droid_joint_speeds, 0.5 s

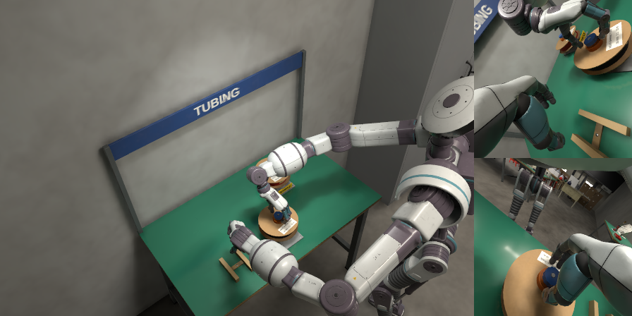R joints 81 -3 -84 54 104 -96 -109, 617 203 137, 0 -1 -100, -97 24 0, 58, tips 22 18 153, 34 96 154, 9 97 154. L joints 55 67 -54 89 94 -40 -58, 726 460 174, 34 13 -93, -51 85 -7, 72, tips 22 -12 153, 34 -104 154, 9 -104 154. Torso joints 551. Base. Camera 90 1299 1746, 40 -59 -70, -86 -50 -7

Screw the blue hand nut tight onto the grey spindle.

[0.00, 0.00, -0.01, 0.00, 0.01, 0.01, 0.00, 0.65, -0.002, 0.008, 0.000, 0.000, -0.012, 0.000, 0.000, -0.010, 0.000, 0.00, 0.00, 0.00, 0.00, 0.00, 0.00, 0.00, 0.39, 0.000, 0.000, 0.000, 0.000, 0.000, 0.000, 0.000, 0.000, 0.000, 0.000, 0.000, 0.000, 0.000]
